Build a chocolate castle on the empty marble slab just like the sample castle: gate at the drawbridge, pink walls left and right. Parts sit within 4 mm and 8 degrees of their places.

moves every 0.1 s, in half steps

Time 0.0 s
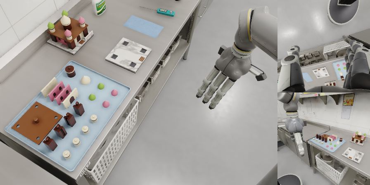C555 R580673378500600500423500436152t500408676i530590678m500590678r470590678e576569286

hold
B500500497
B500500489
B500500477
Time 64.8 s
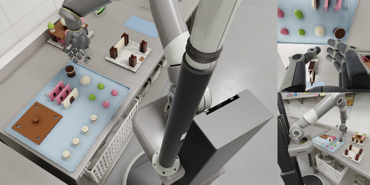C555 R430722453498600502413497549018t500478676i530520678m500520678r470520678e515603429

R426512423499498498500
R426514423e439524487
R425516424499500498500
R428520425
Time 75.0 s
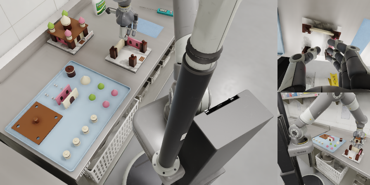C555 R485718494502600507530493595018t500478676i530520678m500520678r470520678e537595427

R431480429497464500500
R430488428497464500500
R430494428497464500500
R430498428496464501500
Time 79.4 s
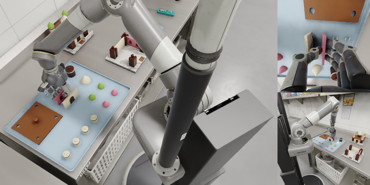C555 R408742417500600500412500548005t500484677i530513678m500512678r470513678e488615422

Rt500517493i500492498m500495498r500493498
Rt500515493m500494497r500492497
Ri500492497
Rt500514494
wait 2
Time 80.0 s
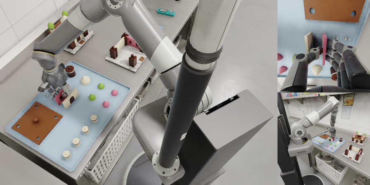C555 R408742417500600500412500548003t500487676i530513678m500513678r470513678e488615422

R500486500
R501472502
R509458508500506500500
R518448516500512500500
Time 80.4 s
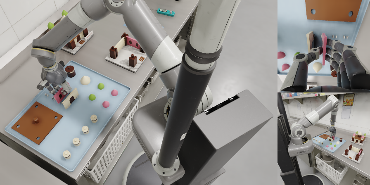C555 R409737417500600500413500550003t500487676i530513678m500513678r470513678e490612421

R534448530500520500500
R549454540500530500500
R556462548500534500500e553462506
R557470549500536500500e552468507
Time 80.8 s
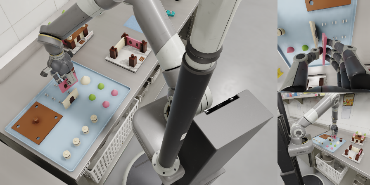C555 R417728424499600500423499564003t500487676i530513678m500513678r470513678e501602421

R557476549500536500500e548470503
R560478550502536499500e546470497
R560480550502536499500
R557482549501536502500
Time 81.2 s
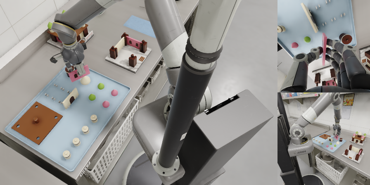C555 R431722436499600502446498584003t500487676i530513678m500513678r470513678e511596421

R557484549501536502500
R560486550502534499500
R558488548502534499500
R557488549502536499500e534486498
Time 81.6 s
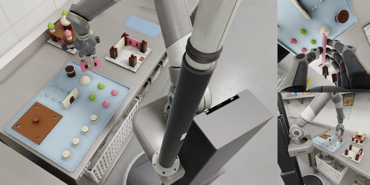C555 R444719447499600503471497596003t500487676i530513678m500513678r470513678e520591419

R558490551502536499500
R558490551500536500500
R557492549500536500500
R556492548502536499500
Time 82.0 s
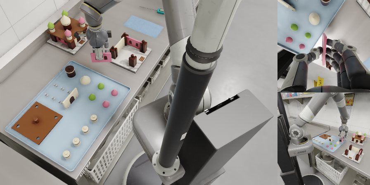C555 R457717458500600503498497600003t500487676i530513678m500513678r470513678e526588418

R558494548502536499500
R557494549502534499500
R558496551502534499500
R557500549503536500500e522500505
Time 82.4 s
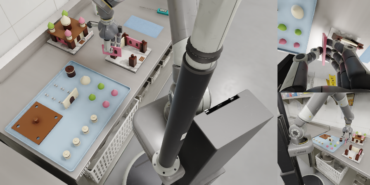C555 R470716469502600504525495597003t500487676i530513678m500513678r470513678e531587418

R554504546503534500500
R551506541502530499500
R535510531502522499500
R521512519502514499500
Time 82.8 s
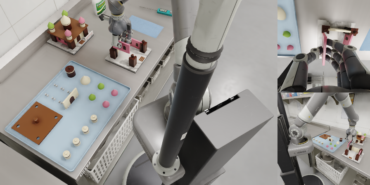C555 R480717477502600505545495589003t500487676i530513678m500513678r470513678e534588420

R511508507
hold
hold
hold
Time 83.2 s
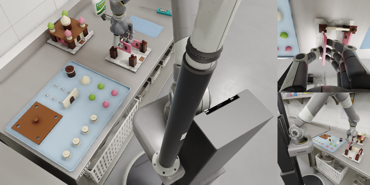C555 R482718479503600505549494587003t500487676i530513678m500513678r470513678e534588420

R499510498503500498500
R495520497506500498500
R495524497
R499522498502500499500
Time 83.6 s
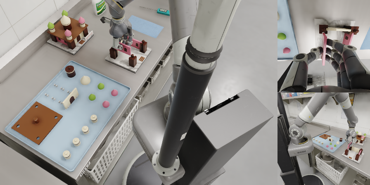C555 R481722478504600508549491587003t500487676i530513678m500513678r470513678e532589421

R501518502
R500514500
R499508498
hold
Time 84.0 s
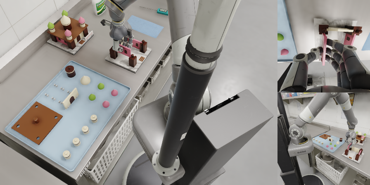C555 R481725479505600508549491587003t500487676i530513678m500513678r470513678e531590422

hold
R500514500
R500530500
R500544500
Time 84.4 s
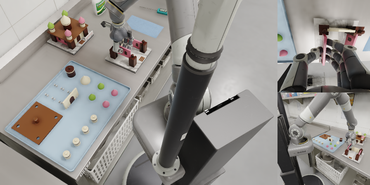C555 R481729478505600508549491587003t500487676i530513678m500513678r470513678e530592424

R501552502e493528526
R502546499
R500534500
R500516500
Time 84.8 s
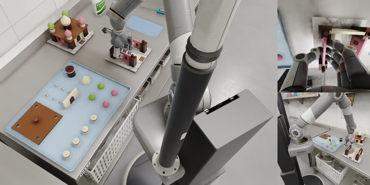C555 R481738479505600508549491587003t500487676i530513678m500513677r470513678e528597428

hold
hold
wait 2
Rt500507497i500496499m500497499r500496499
Rt500500499i500499500m500499500r500499500
